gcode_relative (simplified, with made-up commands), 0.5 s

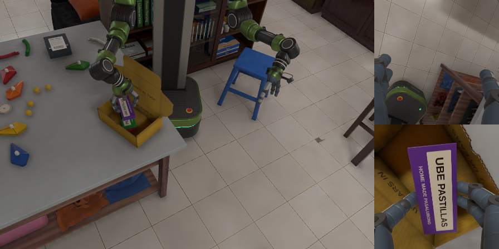R 647 -274 854, 9 6 -99, 24 -97 -3, 51, tips 0 -34 145, 12 34 147, -12 34 146. L 659 383 920, 29 -10 -95, 62 -74 27, 126, tips 0 75 146, 12 -74 147, -12 -74 147. Base. Camera 1589 -189 1886, -62 14 -77, 11 99 9

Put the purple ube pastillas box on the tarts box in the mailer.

T1 G91 G1 X-0.7 Y-0.2 Z-30.0 A0.0 B0.0 C0.0 S35.9
